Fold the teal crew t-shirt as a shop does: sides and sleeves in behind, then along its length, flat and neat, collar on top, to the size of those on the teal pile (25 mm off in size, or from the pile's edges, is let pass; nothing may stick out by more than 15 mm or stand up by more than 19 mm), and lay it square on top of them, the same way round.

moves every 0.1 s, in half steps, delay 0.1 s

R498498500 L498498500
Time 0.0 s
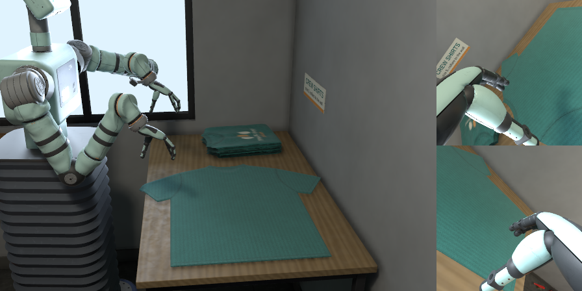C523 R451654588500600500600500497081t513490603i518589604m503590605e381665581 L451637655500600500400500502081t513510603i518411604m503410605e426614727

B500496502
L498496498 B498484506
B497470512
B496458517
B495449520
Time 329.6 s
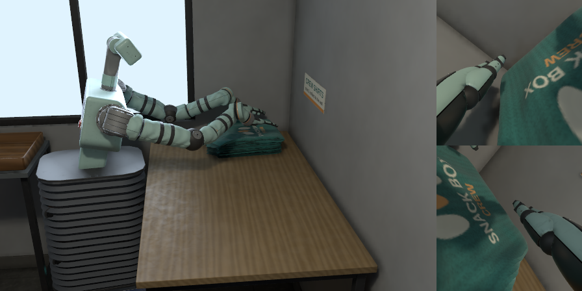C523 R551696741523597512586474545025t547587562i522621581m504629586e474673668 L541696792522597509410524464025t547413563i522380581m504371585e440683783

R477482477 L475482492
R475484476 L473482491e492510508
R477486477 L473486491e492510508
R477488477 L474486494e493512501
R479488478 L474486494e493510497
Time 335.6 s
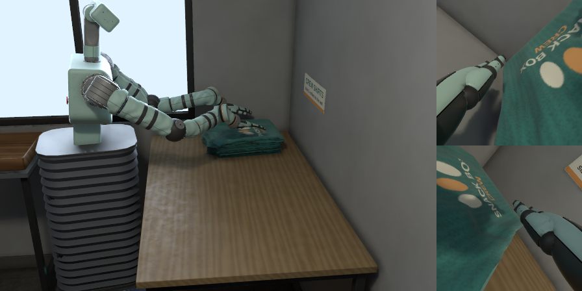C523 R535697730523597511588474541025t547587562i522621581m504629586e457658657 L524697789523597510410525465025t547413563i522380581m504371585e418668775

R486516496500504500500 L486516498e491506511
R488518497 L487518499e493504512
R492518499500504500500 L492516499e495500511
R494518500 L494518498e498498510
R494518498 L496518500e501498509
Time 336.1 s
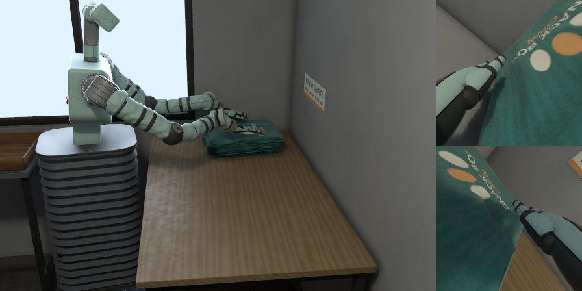C523 R533703729523597510589474538025t547587562i522621581m504629586e455661658 L522702788524597510410526465025t547413563i522380581m504371585e416670778

R494518498 L496516500e501496509
R496516498 L496516498e501494507
R496514498 L496514498e503496503
R496512498 L496514498e502498501
R498510499 L498512499
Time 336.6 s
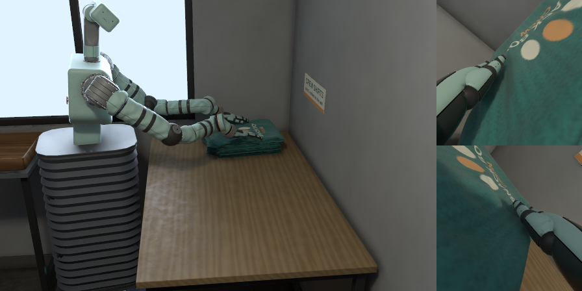C523 R532708729523597510589474538025t547587562i522621581m504629585e454662658 L521708789524597510410526465025t547413563i522380581m504371585e415670780

R498508499 L498508499
R499504497
Rm499499501 Lm500501501
Lm500501502
R498498499i501499501m499498502
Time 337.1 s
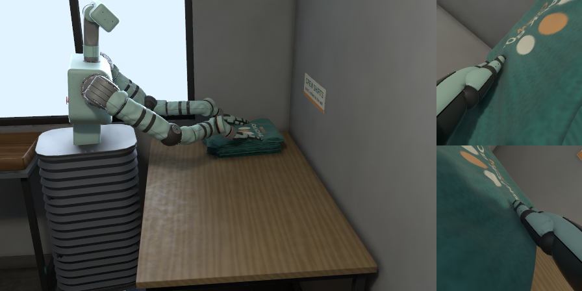C523 R532709729524597510589474538026t547587562i522621581m504630584e454662659 L521709789524597510410526465025t547413563i522379581m504370584e415670780

hold
Lm499502502
Rm499498503
hold
Rm499497503
hold
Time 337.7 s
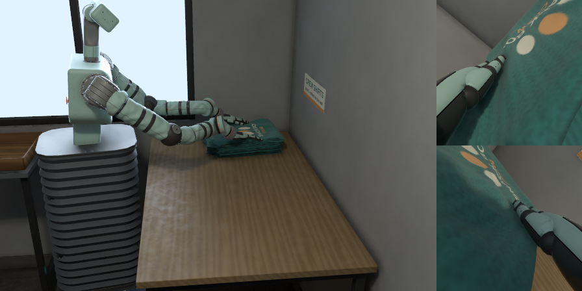C523 R532709729524597510589474538025t547587562i522621581m504629585e454662659 L521709789524597510410526465025t547413563i522379581m504371585e415670780

hold
Ri500499501
Rm500497503 L498498499m500502502
L500498500
hold
Ri501500501
Rm499498503
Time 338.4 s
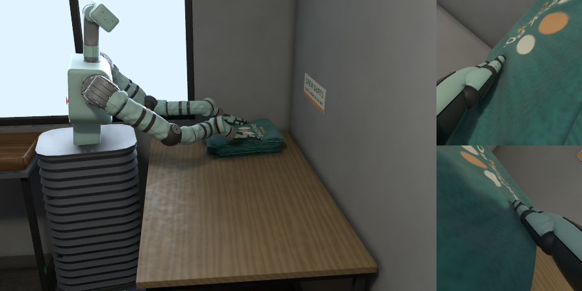C523 R532709729524597510589474538025t547587562i522620581m504629585e454662659 L521709789524597510410526465025t547413563i522379581m504371586e415670780

hold
Ri501500500
Ri500501499
Li500500501m500501501
Ri500501499m500497503 L498498499
hold
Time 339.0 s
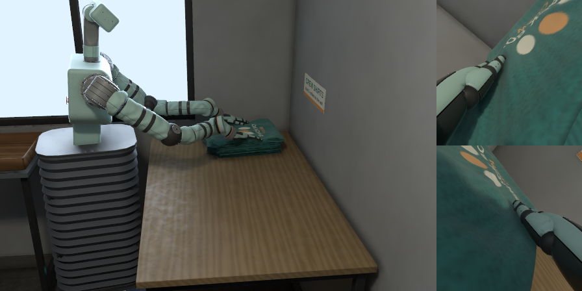C523 R532709729524597510589474538026t547587562i523622580m503629585e454662659 L521709789524597510410526465025t547413563i522379581m504371586e415670780

R498494499 L498492499i501500500
R498488499 L498486499500498500500i500499499
R496482498 L496482498
R496478498 L496480498m500500501
R496478498 L496476498m500499500
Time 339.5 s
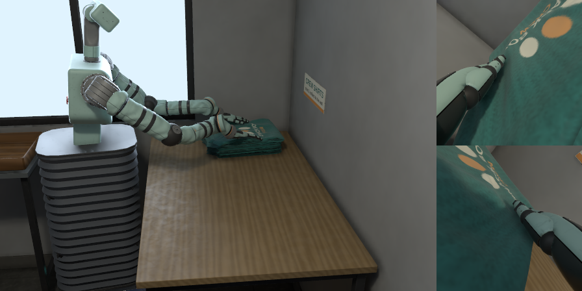C523 R532707729524597510589474538025t547587562i523622580m504627587e454662658 L521707789524597510410526465025t547413563i523378580m504372586e415670780

R494478498m500501499 L496476498500498500500m500499499
R494478500m500502498 L494480498
R493482497 L493482495500498500500
R489482495 L489482495500498500500m500501500
R483484495m500501499 L483484495500496500500m500501500
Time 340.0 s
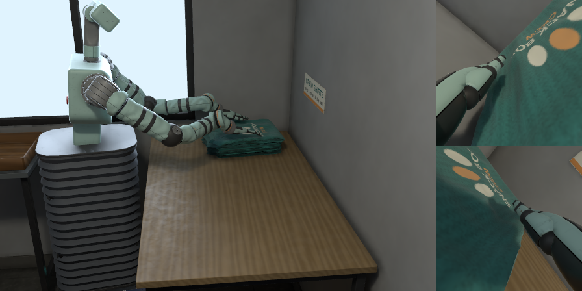C523 R531702729523597510589474538025t547587562i523622580m504628586e454663656 L520702788524597510411526463024t547413563i522378580m504373588e414671780

R476486494499500502500 L477484493500496500500
R470486494 L471486492499496502500m500496495
R468488493 L469488491499496502500
R468490493499500502500 L467490490499496502500e481512505
R468496493 L468494493500496500500e480508516
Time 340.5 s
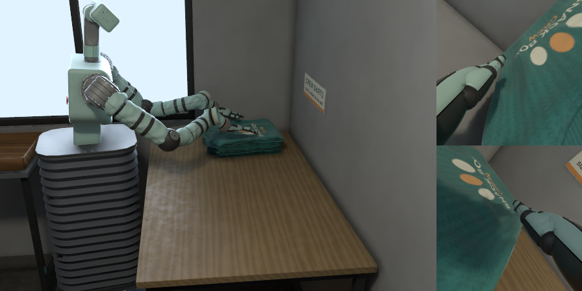C523 R524699728523597510589475538026t547587562i523622580m504629585e451667652 L513699786523597510412525460024t547413563i522378580m504374590e409675779

R468498493 L468500493500496500500e480510511
R468502493 L468504493
R468506493 L468504493499498502500m500501500
R470506494 L471506492499496502500m500497497
R476508494 L474508494
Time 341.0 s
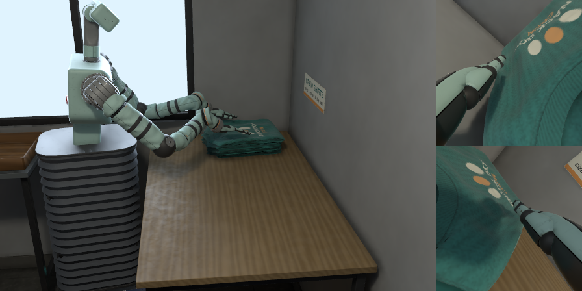C523 R516700726522597510589476538026t547587562i523622580m504629585e447672649 L505700785522597511413524457024t547413563i522378580m504375590e402680779

R484510496 L483510495500498500500
R490512498 L490510498m500500499
R494512500 L494512500m500500499
R496514498 L496514498
R496514498 L496516498m500501500
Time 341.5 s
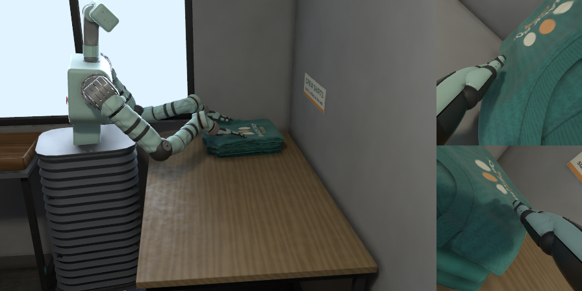C523 R513704725522597510589476538026t547587562i523622580m504629585e444674648 L502704784521597511414524456024t547413563i522378580m504374590e399681779

R496514498 L496516498m500497496
R496514498 L498514499
R498514499 L498512499m500495494
L498506499m500496494
R498500499 Lm500499498
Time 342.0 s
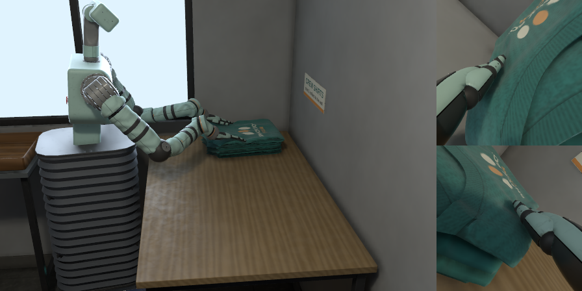C523 R512709725522597510589476538026t547587562i523622580m503629585e444675648 L501708784522597511414524456025t547413563i522378580m504373588e398682779

Rm500499501 Lm500499497
Lm500499497
Lm500499496
Lm500498495
L498498499m500498493
hold
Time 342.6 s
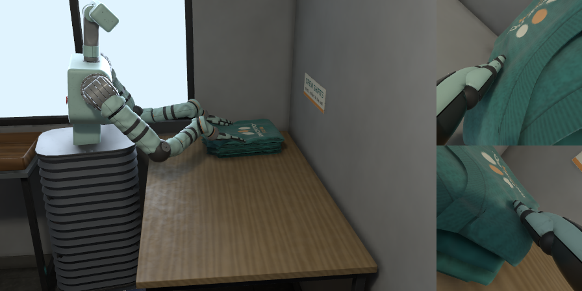C523 R512709725522597510589476538026t547587562i523622580m503629585e444675648 L501709784522597511414524456026t547413563i522378580m504371584e398682779

Rm501499502 Lm500500501
hold
Rm501498502 Lm500502504
R498490499 L498490499m500502504
R498480499 L498480499m500502503
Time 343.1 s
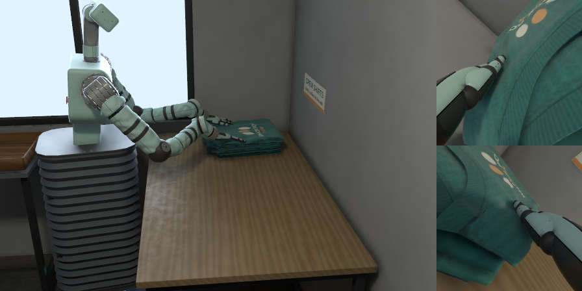C523 R512708725522597510589476538026t547587562i523622580m504629586e444675648 L501709784521597511414524456026t547413563i522378580m504371584e398682779

R497470501e512490498 L498472499
R496466498m500500499 L498466499m500500501
R497462497m499501499 L497462497m500499500
R497458497500498500500 L495458496
R497456492499498502500 L495456496499500502500e513492501
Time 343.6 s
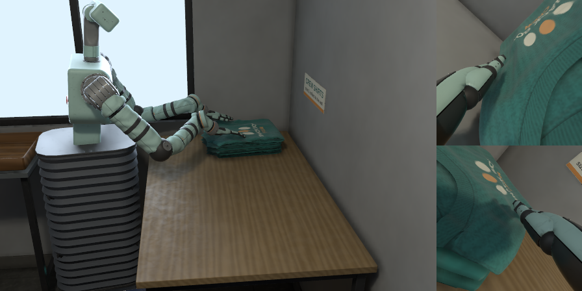C523 R512700725522597510589476538025t547587562i523622580m504628586e445673647 L501701783522597511414524456026t547413563i522378580m504371586e400681778

R497456488499498502500 L495456491m500499499e516488509
R498458484499498502500 L496456490499500502500m500499498e516486513
R498460480499498502500 L495458487e517490505
R497462477499498502500 L494462484499500502500e516494494
R497466477499498502500 L494466482499500502500m500499498e516492498
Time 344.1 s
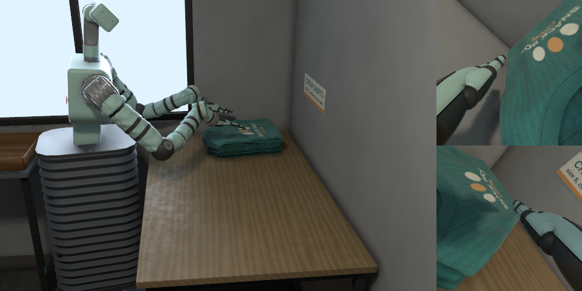C523 R512690721520597510589478540026t547587562i523622580m503629586e447671644 L500690781520597510413522456025t547413563i522378580m504372587e403679779

R498470480499498502500 L494470484m500499498e515488506
R497476481499498502500 L494476489499500502500m500499499e512490507
R498486488 L497484492m500498497e509492504
R497494497 L497492497
hold
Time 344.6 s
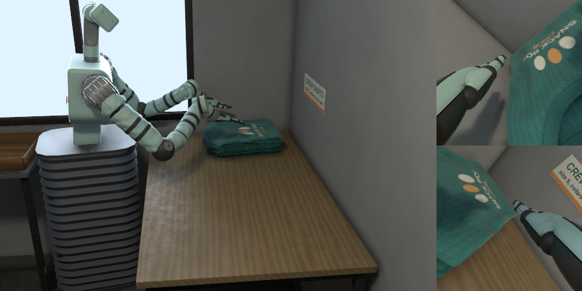C523 R511684717519598509588479542026t547587562i523622580m503629586e448670641 L499684778519598510413521455025t547413563i522378580m504372587e405678780

hold
R495496485502496496500 Lm500498497
R493496471503492493500
R489498459507488490500
R488498451509486489500
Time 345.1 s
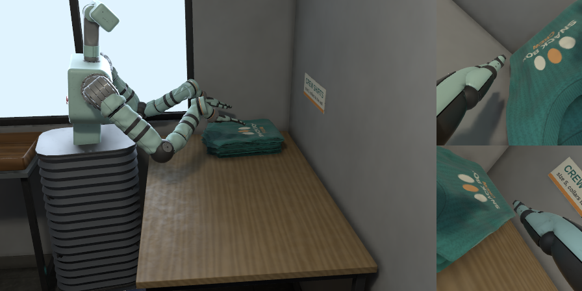C523 R511684713522597512586475545026t547587562i523622580m503629586e446672633 L499684778519598509413521455025t547413563i522378580m504373588e405677780

R488498447510486487500
R488498445511484485500
R487498443510482482500
R488500441512480481500
R491504440513478484500
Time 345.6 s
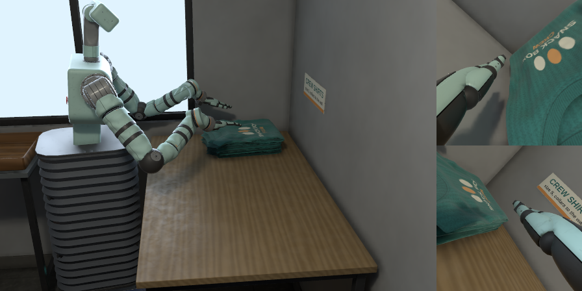C523 R508684698533591525573458555026t547587562i523622580m503629586e437671611 L499684778519598509413521455024t547413563i522378580m504373588e405677780

R491508440515478485500
R492514442516478487500
R493520445516478487500
R496524448516480487500
R498526454515482489500
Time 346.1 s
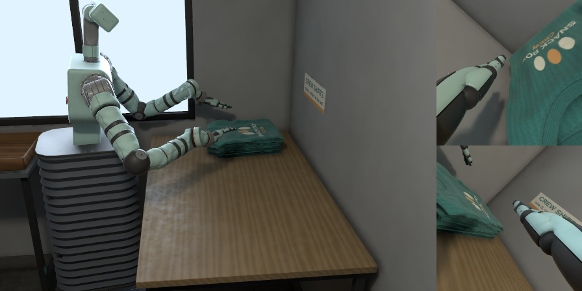C523 R506688683538581545553441561026t547587562i523622580m503629586e431657591 L499684778519598509413521455024t547413563i522378580m504373588e405677780

R498524458513484490500
R498522462513486490500
R497520471510486491500
R496516479507488494500
R496506490
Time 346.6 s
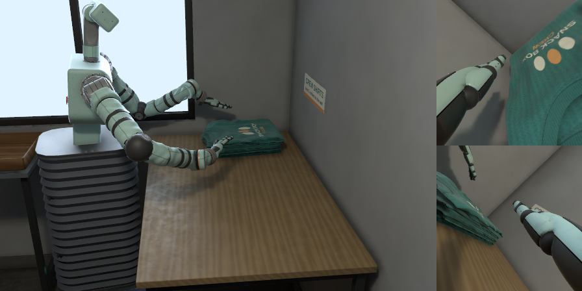C523 R506695672538572559539430560026t547587562i523622580m503629586e437644587 L499684778519598510413521456024t547413563i522378580m504373588e405677780

hold
R497498503500500500500
hold
R499496502
L495502502
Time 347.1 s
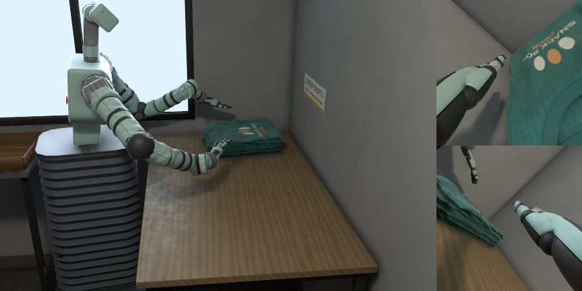C523 R506696672537571560537429560026t547587562i523622580m503629586e437644587 L499684778519598510413521455024t547413563i522378580m504373588e405677780

R497496501 L491506505500498500500
L491508507
L488510508
L488514508
L488516508501498498500
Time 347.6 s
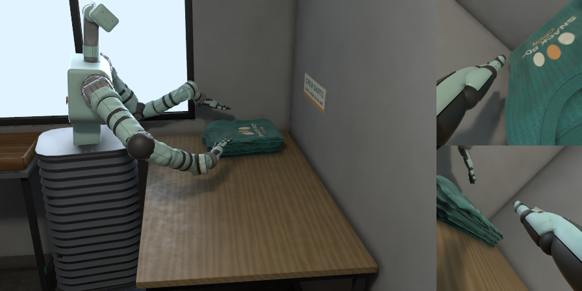C523 R506695671537571560538429560026t547587562i523622580m503629586e438644587 L498686779519598510413521455024t547413563i522378580m504373588e403679781

L486518507
L485518509
L486520507
L488522508500498500500
L489522506
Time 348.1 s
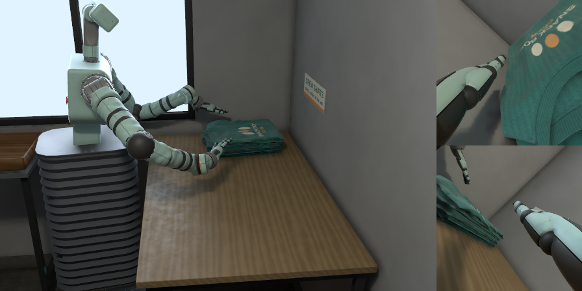C523 R506695672537571560538429560026t547587562i523622580m503629586e438644587 L495692780519598510414522454024t547413563i522378580m504373588e398681782

L489522506501498498500
L491522505
L492522503
L494522504500498500500
L494522504
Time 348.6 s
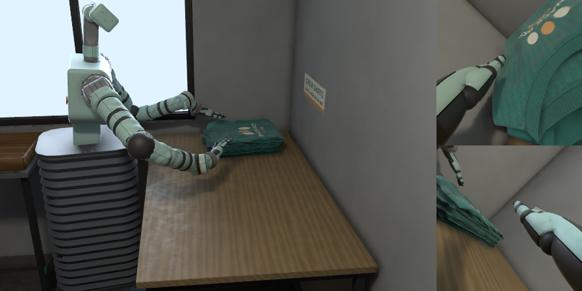C523 R506695672537571560538429560026t547587562i523622580m503629586e438644587 L492700782520597511415523453024t547413563i522378580m504373588e394683783

L495520502500500500500e494500508
L496518500
L495518502
L497516503
L497512501m500498497
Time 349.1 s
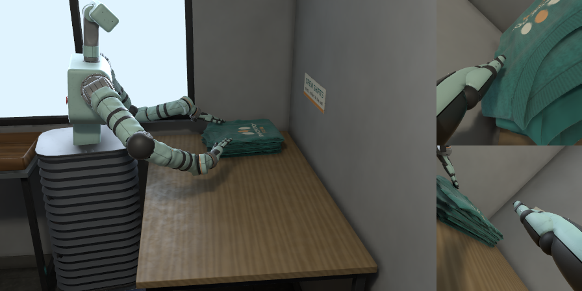C523 R506695672537571560538429560026t547587562i523622580m503629586e438644587 L492706782519597511415523452024t547413563i522378580m504373588e392683784

L497508501
L497504501m500497496
hold
Lm500497495
Lm500497495
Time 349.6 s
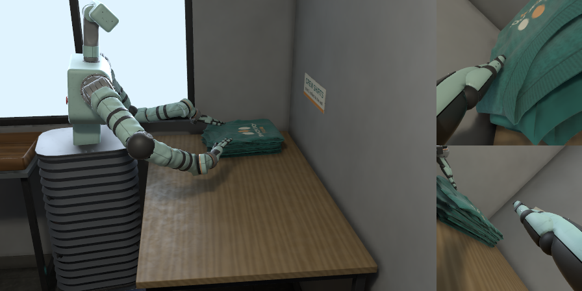C523 R506695672537571560538429560026t547587562i523622580m503629586e438644587 L492708782520597511415523452025t547413563i522378580m503372587e391683784

Lm500498495
Lm501498495
Lm501498495
Lm500500499
Lm500502503
Lm500504506
